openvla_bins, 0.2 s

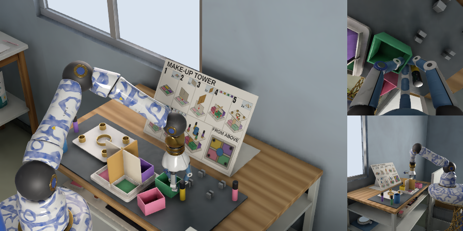R 10 232 1873, 3 81 58, 73 38 -57, 7, tips 0 -10 147, 11 6 147, -10 7 147. Base. Camera 2119, -3 -82 -58

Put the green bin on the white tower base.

128 128 128 128 128 128 0 128 126 128 130 129 127 129 127 128 128 128 128
